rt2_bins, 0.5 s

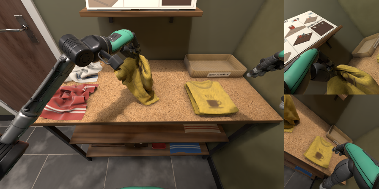R 379 -328 1042, 0 0 -100, 100 0 0, 96, tips 15 -12 123, 21 106 124, 4 106 125, -13 107 122, -28 104 102. L 578 23 1030, 49 -37 -79, -63 48 -62, 1, tips 15 -38 125, 21 -54 127, 4 -52 127, -12 -48 122, -28 -49 109. Base. Head 0 38. Camera 158 0 1256, 68 0 -74, 0 -100 0

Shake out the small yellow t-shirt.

0 128 128 128 128 128 128 0 128 128 128 128 128 128 128 128 128 128 128 128 128 128 128 110 140 173 128 128 128 255 128 128 128 128 128 128 128 128 128 128 128 128 128 128 128 128 128 128 128 128
